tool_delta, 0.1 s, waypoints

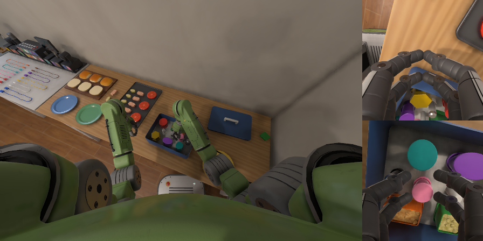R -3 720 287, -3 98 -20, -99 0 16, 30, tips 18 -23 147, 18 23 147, -18 24 147, -18 -24 146. L -302 695 313, 1 100 0, -2 0 100, 0, tips 18 7 146, 18 -6 146, -18 -7 146, -18 6 146. Base. Head 0 60. Camera 818, 0 87 49, 100 0 0

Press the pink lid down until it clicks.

R500500500500500500488t500507500i500494500m500494500r500506500 L499500500t500498498i500504498m500503499r500497498 B500499500 E499500
